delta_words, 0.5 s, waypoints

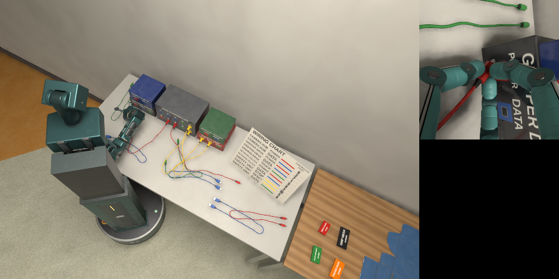R -410 1598 1070, -12 56 82, 81 -42 41, 10, tips 0 -15 152, 9 5 150, -13 7 152. Base. Camera 2449, 7 88 47, 100 -8 0

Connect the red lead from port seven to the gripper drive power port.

R left 8 up 6 near 12 cw 13 close 10t500503499i499499500m504497498 B500500500
